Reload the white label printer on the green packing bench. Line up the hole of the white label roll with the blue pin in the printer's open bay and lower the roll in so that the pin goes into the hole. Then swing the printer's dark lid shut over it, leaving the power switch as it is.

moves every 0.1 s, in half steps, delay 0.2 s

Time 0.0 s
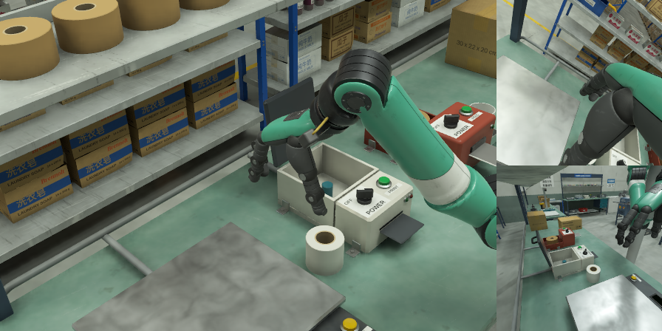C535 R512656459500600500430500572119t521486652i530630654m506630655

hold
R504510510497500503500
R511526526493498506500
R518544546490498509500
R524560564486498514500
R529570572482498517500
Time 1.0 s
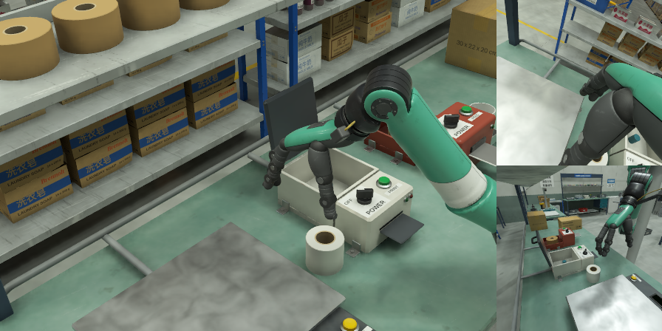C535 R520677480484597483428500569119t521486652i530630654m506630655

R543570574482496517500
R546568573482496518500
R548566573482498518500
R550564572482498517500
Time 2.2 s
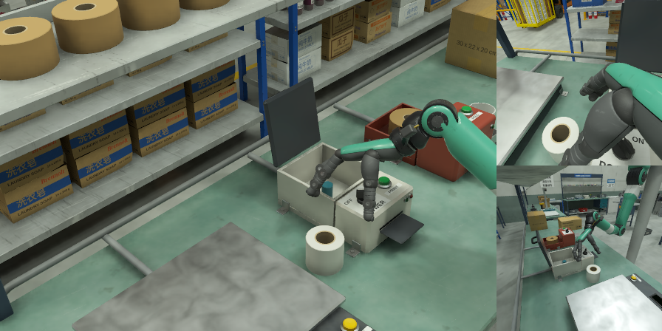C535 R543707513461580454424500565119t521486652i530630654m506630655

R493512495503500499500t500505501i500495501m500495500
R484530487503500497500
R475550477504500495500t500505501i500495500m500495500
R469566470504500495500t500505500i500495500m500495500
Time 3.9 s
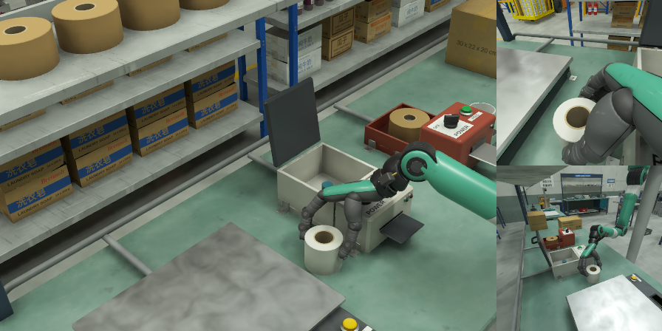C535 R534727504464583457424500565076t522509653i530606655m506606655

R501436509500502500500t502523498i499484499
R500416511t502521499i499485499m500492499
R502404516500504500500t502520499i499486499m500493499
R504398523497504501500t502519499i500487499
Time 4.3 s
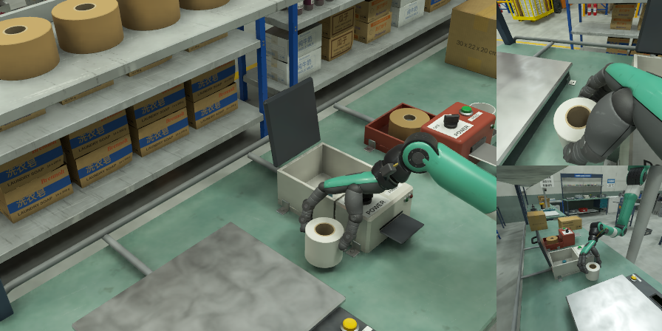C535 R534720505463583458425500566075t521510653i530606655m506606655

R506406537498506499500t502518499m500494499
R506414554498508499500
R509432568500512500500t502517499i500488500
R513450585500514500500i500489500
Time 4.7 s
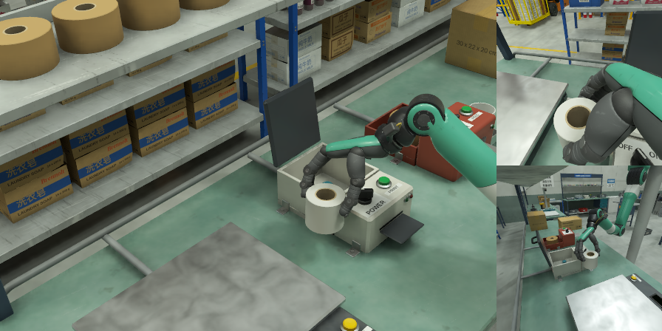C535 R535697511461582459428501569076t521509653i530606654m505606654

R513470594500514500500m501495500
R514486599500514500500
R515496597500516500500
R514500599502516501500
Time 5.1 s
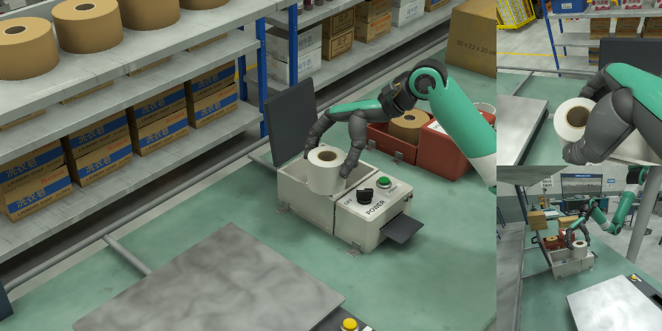C535 R537688528458582462434501575076t522509653i530606655m506606655

R512516587502514501500
R511538574500512500500
R508558549500510500500
R505568526
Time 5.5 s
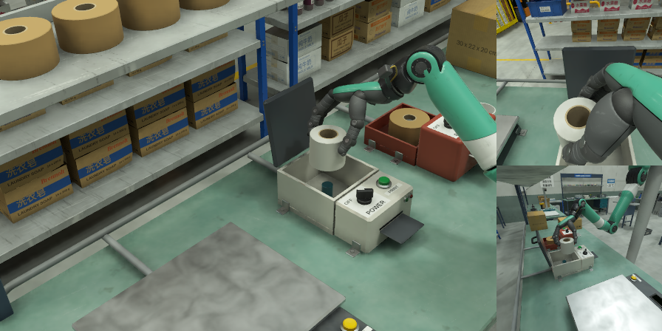C535 R540691551453582467444501583076t522509653i530606655m506606655

R501564509
R501552503
R501532498
R500512500
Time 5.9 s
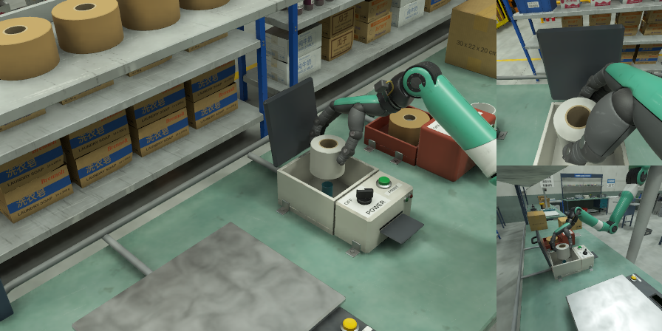C535 R541703556453582468446502584076t522509653i530606655m506606655

R500500500
hold
hold
R500510500501500498500
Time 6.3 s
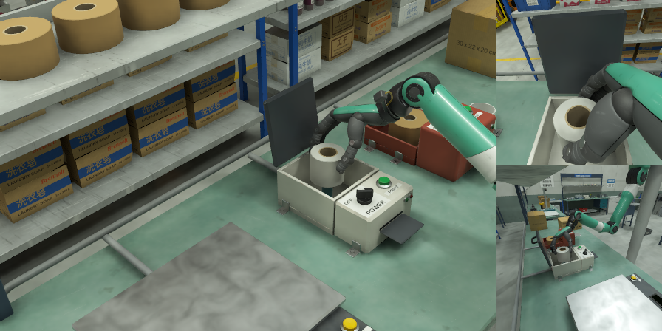C535 R541707556452582469446501584076t522509653i530606655m506606655

R501528498502500496500
R501542498
R503548499
R502546501
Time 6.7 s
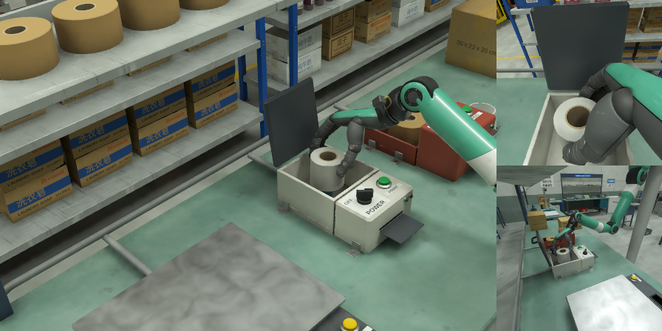C535 R541713556454583469446502584076t522509653i530606655m506606655

R500540500
R500532500
R500524500
R500514500
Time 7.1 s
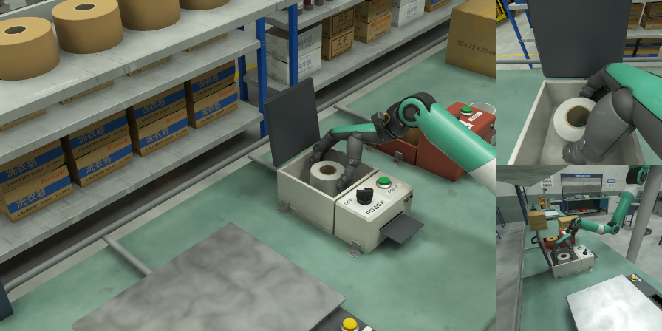C535 R541722556454583469446502584076t522509653i530606655m506606655

hold
hold
Rt502516500i499489500m500495499
R500502500t501508500i499495500m500497500
R500498500t499500500i500501500m500501500
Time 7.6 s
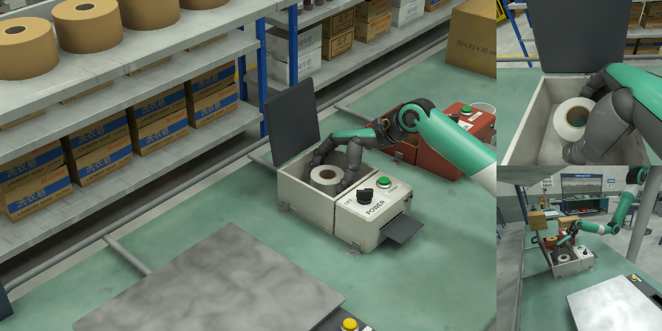C535 R541724556453583469446501584076t522509653i531606655m506606655

Rt499500500
Rt500499500i500502500m500502500
Rt500499500i500502500m500502500
Rt500497500i500503500m500504500
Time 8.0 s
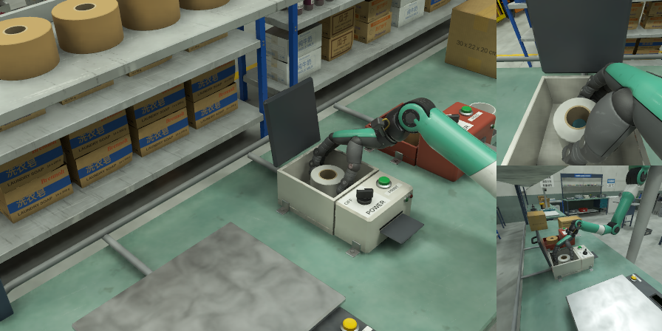C535 R541724556454583469446501584079t521507653i530607655m506607655

R500498500t500493500i500506500m500507500
R500482500t500495500
R500460500
R501434503
R502416505500502500500i499501500
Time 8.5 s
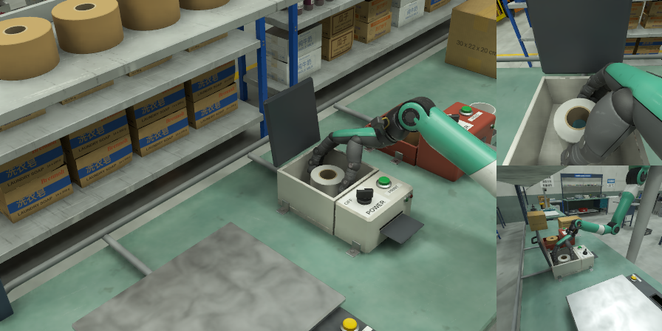C535 R541722556454583469446502584092t521501653i530613655m506614655

R507408516499504502500
R514410529498508506500
R520414545494512509500
R523418555494514509500
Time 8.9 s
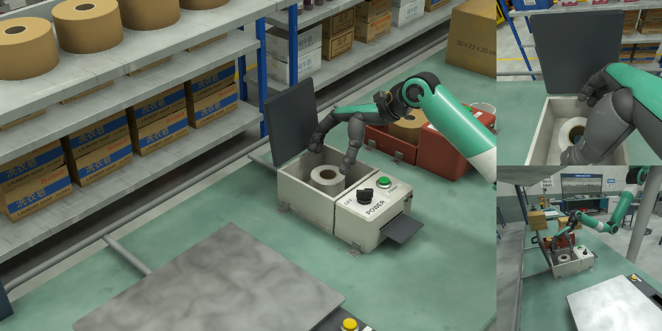C535 R542705558452583470448501585093t521501653i530615655m506615655

R523422559494516509500
R523424561495516511500
R510430567495514511500
R489438573496512509500
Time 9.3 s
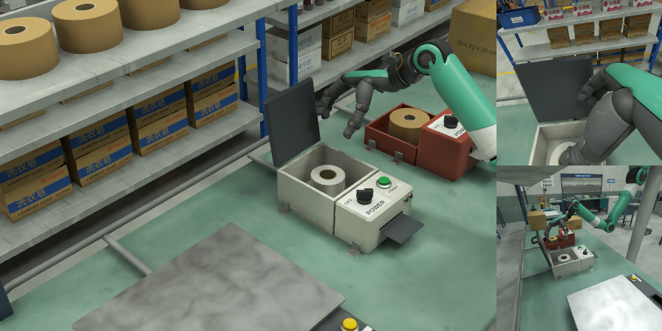C535 R547685571443577473459501591093t521501653i530615655m506615655

R463454574498510506500
R444470568498508504500
R436492534
R438512492
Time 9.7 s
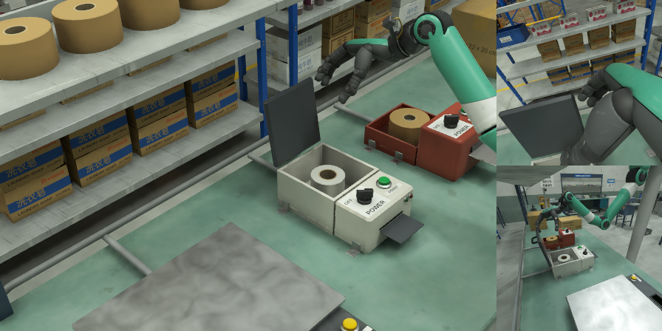C535 R544673585436573475466502594093t521501653i530615655m506615655

R452522465502502501500
R465522460
R481514473
R494506489
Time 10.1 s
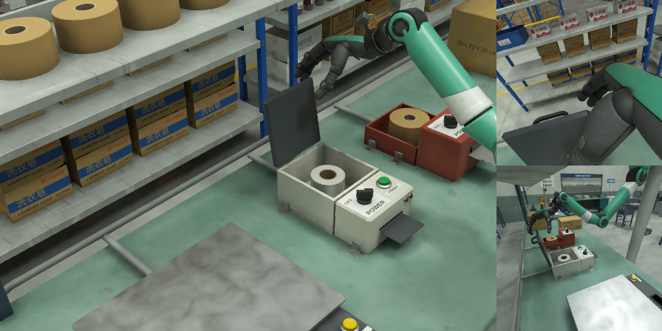C535 R531674586436573476467502594093t521501653i530615655m506615655

hold
hold
R512496486498500499500
R524490473
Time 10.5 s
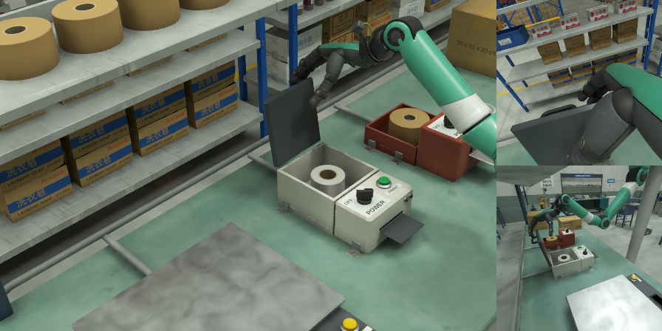C535 R529676583435573477468501595093t521501653i530615655m506615655

R531486465499500497500
R534490464497500497500
R540492460495500496500m499499500
R544498455496500494500m499498500
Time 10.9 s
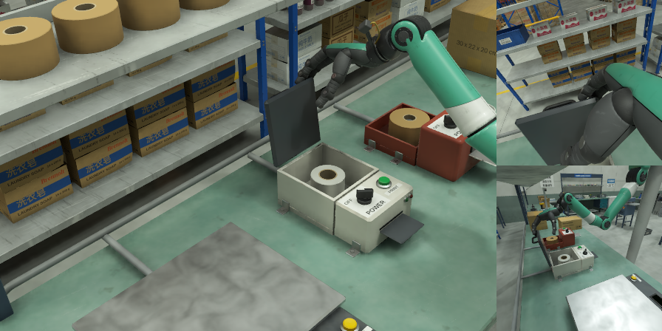C535 R534674577436573476468503595094t521501653i530615655m506616655

R552504448494498493500
R556512441493498491500
R558522442493498491500
R553532444493498491500
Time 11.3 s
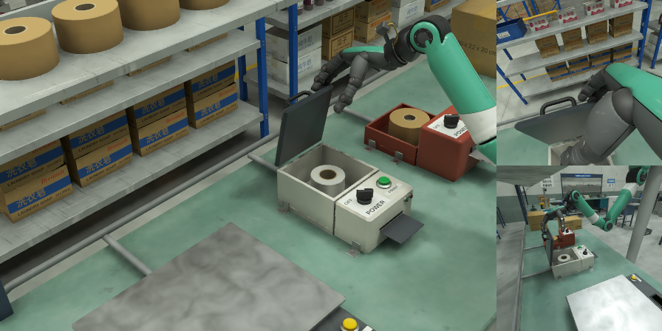C535 R545674566439575474468507595094t521501653i530615655m506615655

R549544449493500491500m500498500
R543552453493500491500m500498499
R539560458490498492500
R532564463490498492500
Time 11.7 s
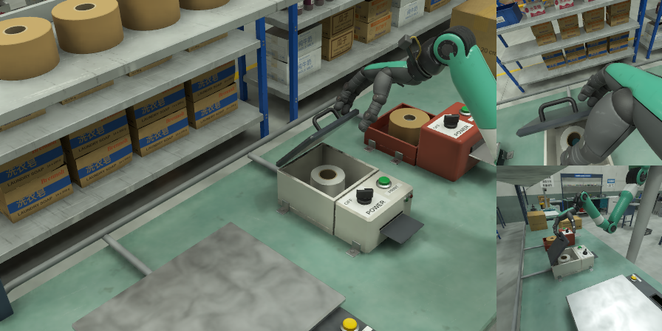C535 R557682554443577471469513594093t521501653i530615655m506614655

R522560472493498491500
R514552482494500493500m500501501
R509540489495500496500
R505530493497500497500
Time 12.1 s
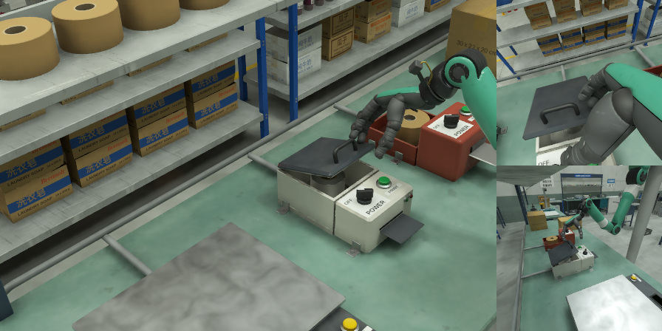C535 R563694547448578466469519593093t521501653i530615655m506613654

R502522496
R502520496499500497500
R502520496m500501500
R500524496497498497500
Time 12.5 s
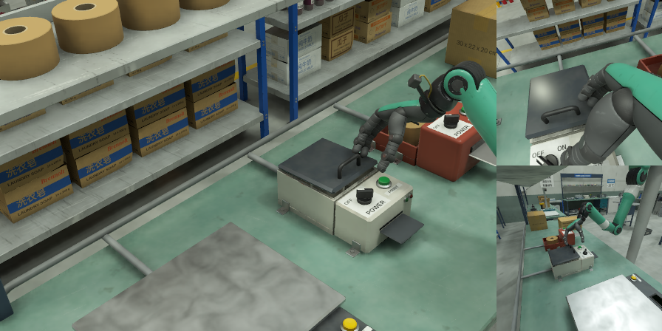C535 R564701545449579465470522593093t521501653i530615655m506614655

R500528496
R499528497m498501501
Rm497502502
Rm496504502
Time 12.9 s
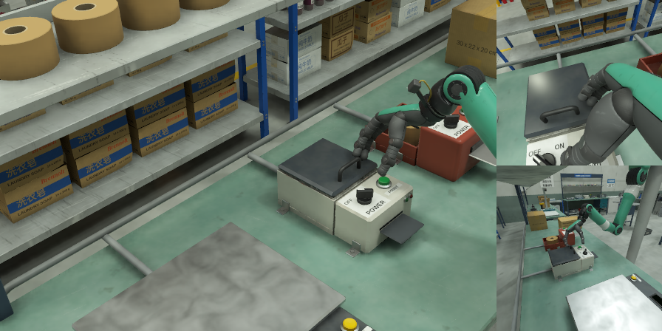C535 R564703545450580466470521593092t521501653i530615655m508613653

R499524493493500497500
Rm495506503
Rm495507503
R500520494m494507503
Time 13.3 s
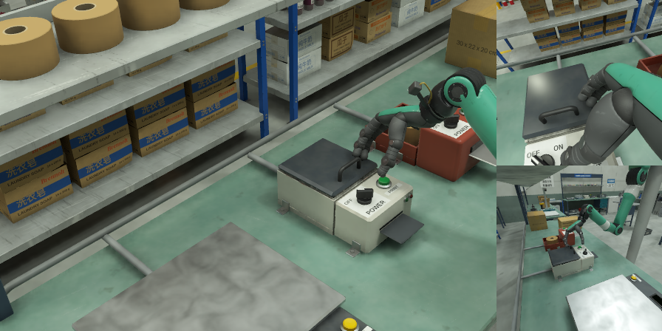C535 R564704545449580468470519594092t521501653i530615655m509611653

R500502494m494508502
R502480494493498497500t500498500i500502500m493511502
R515450495499500502500t500492500i500508500m493516500
R529424497507500509500t500488499i500513499m498517498
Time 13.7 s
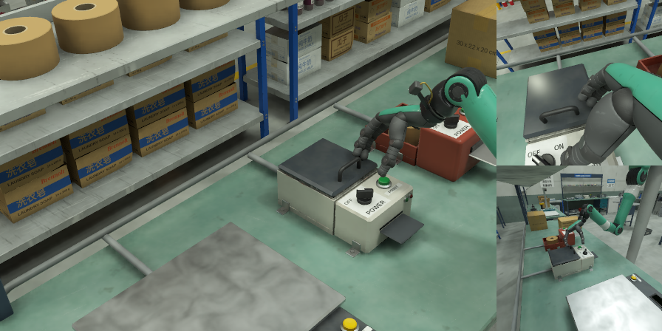C535 R564703545450580467470520593093t521501653i530615655m507614655

R542426493515500515500t500489499i500511499m503509499
R548442494521498517500m505501500
R542458493518498514500
R528472496511500509500m502498500
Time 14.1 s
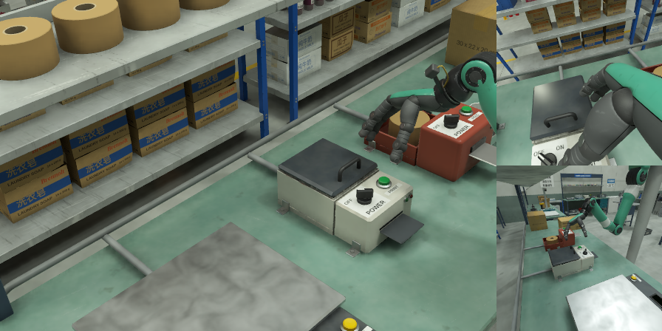C535 R571688544444578474469509594119t521487652i530629654m503633655

R514486497507500505500
hold
hold
hold
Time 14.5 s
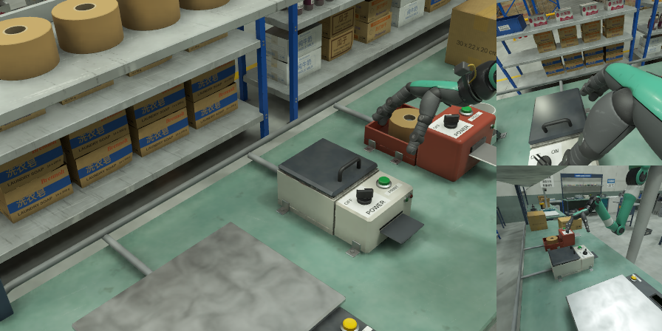C535 R576683543439577480468499595119t521487652i530630654m506630655

hold
hold
hold
hold
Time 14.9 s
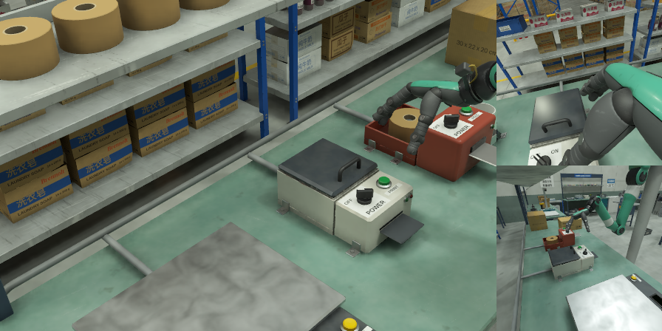C535 R576683543439577480468500595119t521487652i530630654m506630655

hold
hold
hold
hold
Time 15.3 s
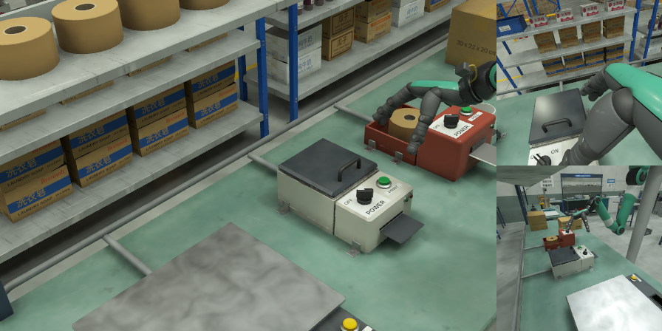C535 R576683543439577480468500595119t521487652i530630654m506630655

done
